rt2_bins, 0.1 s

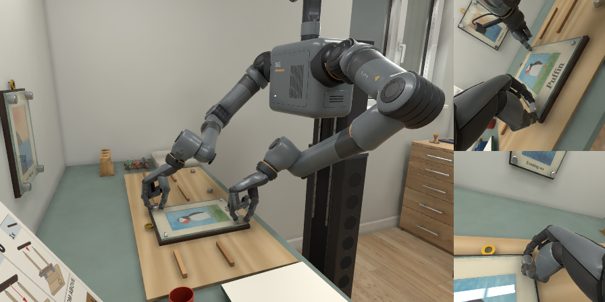R 601 0 41, 7 27 -96, 87 -49 -7, 7, tips 16 29 123, 25 62 124, 6 44 65, -13 41 58. L 390 182 43, 17 23 -96, -93 35 -8, 6, tips 16 -31 123, 25 -63 124, 6 -44 66, -13 -40 59. Base. Camera 735 885 425, -38 -89 -23, -92 39 0

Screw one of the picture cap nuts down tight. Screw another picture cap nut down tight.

0 128 128 128 134 126 111 255 128 128 128 128 129 128 128 129 128 128 128 128 128 128 128 133 124 111 255 128 128 128 128 128 128 128 128 128 128 127 127 128 128 128
